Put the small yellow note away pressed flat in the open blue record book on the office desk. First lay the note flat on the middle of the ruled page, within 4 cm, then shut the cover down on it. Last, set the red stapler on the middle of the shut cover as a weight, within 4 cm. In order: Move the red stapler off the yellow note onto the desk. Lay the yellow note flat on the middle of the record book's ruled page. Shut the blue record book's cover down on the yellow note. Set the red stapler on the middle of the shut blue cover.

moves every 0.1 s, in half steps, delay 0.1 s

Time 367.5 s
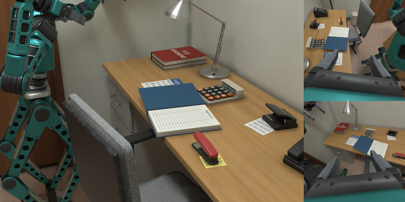C526 R432586600557556560575495434094e385626550 L456591717514564425401507487094e409617775

hold
R515506495498506501500
R538514487499518503500
R560520482497528503500
R574526479494532507500
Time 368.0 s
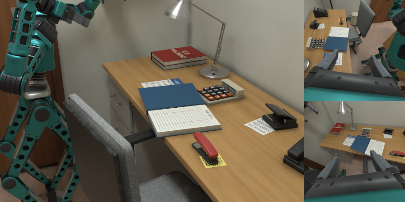C526 R439589598563557552566495425094e384625551 L456591717514564425401507487094e409617775

R582530482493534508500
R584532482493536508500e506474493
R584534482493536510500e516470491
R587536483494536511500e524464489
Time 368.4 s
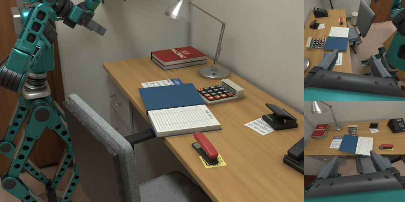C526 R458596593570564531545495411094e385620549 L456591717514564425401507487094e409617775

R588540482494536511500
R588544480496536511500
R588548480498536510500
R589552479497536508500
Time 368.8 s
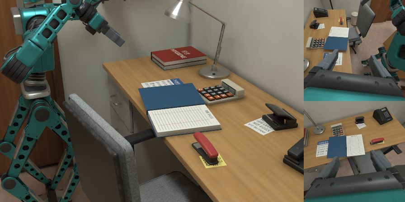C526 R477606589569572510519495402094e393610547 L456591717514564425401507487094e409617775

R588556475499536507500
R585560474499536507500
R582564473501534506500
R579568471502534504500
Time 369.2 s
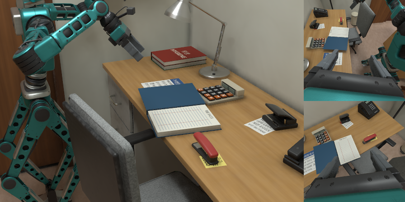C526 R496619583565576492493495400094e405604548 L456591717514564425401507487094e409617775

R575568468501534502500
R573570467500534500500
R570574466501534497500
R567576463501534497500
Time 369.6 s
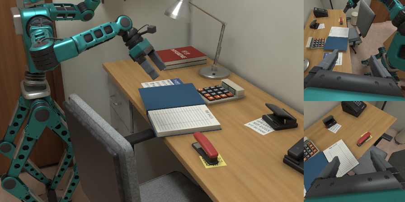C526 R512635576560576476468496405094e417603551 L456591717514564425401507487094e409617775

R563576460500534496500
R562576458499534494500
R559578456499534492500
R556578455497534493500
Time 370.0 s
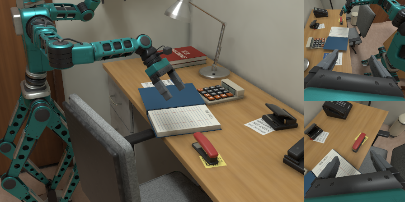C526 R526652566555574461444497417094e430605556 L456591717514564425401507487094e409617775

R553574456497536493500
R551568457499536492500e565516547
R548560461499536492500
R546548466498536495500
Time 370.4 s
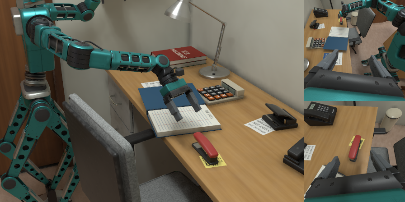C526 R537667556546571446424499435094e444609567 L456591717514564425401507487094e409617775

R537536474498532496500
R526520484499524498500
R512508492500512500500
R504502500502504499500
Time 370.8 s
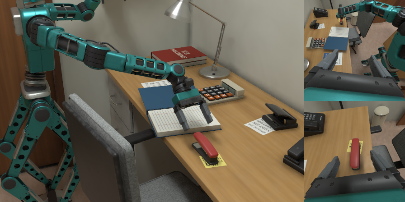C526 R543673552536570438414499449094e453613578 L456591717514564425401507487094e409617775

hold
R500500500
hold
R505510491497500499500
R512526479495500498500
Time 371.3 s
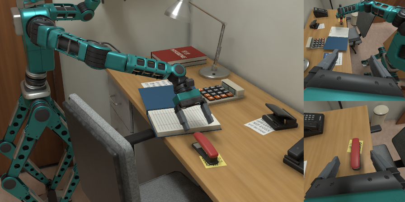C526 R543673552536570438414500450094e454614578 L456591717514564425401507487094e409617775

R517542475494498496500
R515554475494498496500
R511554482494500496500
R508548490
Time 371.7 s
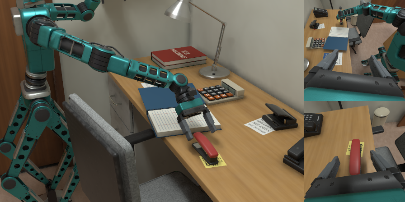C526 R547683547538566435414500449094e457622587 L456591717514564425401507487094e409617775

R504538494497498499500
R501526497497498499500
R500514500
hold
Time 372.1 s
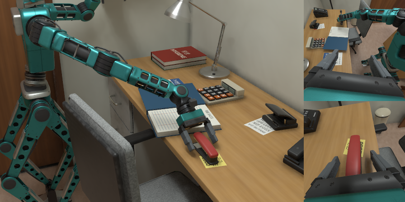C526 R547691545539564434414500449094e459627592 L456591717514564425401507487094e409617775

hold
R500500500500500500460
R500500500500500500460
R500500500500500500460
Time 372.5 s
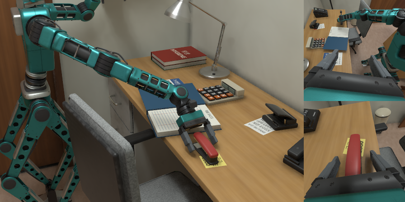C526 R547691546539564434414500449084e459627593 L456591717514564425401507487094e409617775

R499500498500500500460
R500500500500500500460
R500500500500500500460
R500500500500500500460
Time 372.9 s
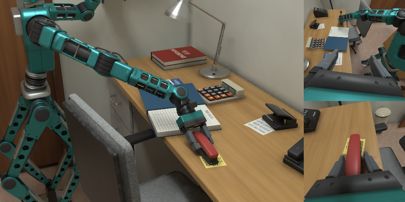C526 R547691546539564434414500449048e459627592 L456591717514564425401507487094e409617775

R500500500500500500460
R500500500500500500490
R500500500500500500490
R500496500500500500490
R501478502500500500490
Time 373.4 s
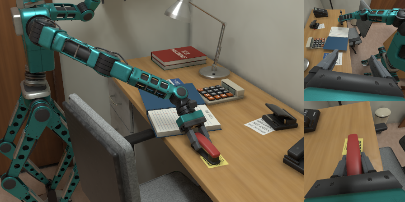C526 R547691546539564434414500449040e459626592 L456591717514564425401507487094e409617775

R499456503
R497442503
R496442506
R498458505
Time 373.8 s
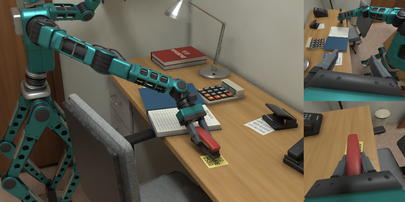C526 R547681546539565434414500449040e456619583 L456591717514564425401507487094e409617775

R498474501
R500488500
hold
hold
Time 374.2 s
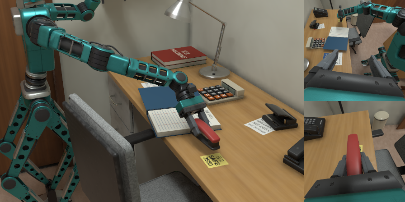C526 R547676547539565434414500449040e456617582 L456591717514564425401507487094e409617775

R502500504499498498500
R514506522499490498500
R529516540500480500500
R538532555498472501500
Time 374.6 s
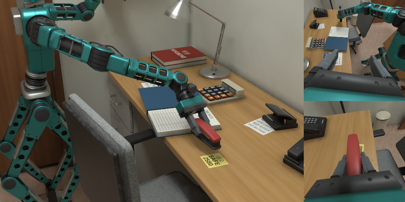C526 R549678550543564437417500444040e456618583 L456591717514564425401507487094e409617775

R541544561497470499500
R531546549499474498500
R521540532500478500500
R511528515500484500500
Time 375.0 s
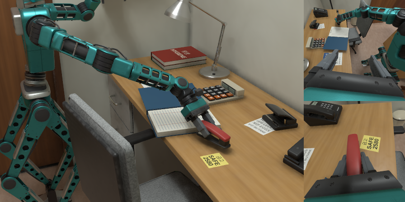C526 R557687561555564447430500428040e459624590 L456591717514564425401507487094e409617775

R503520507500490500526
R501508502
hold
hold
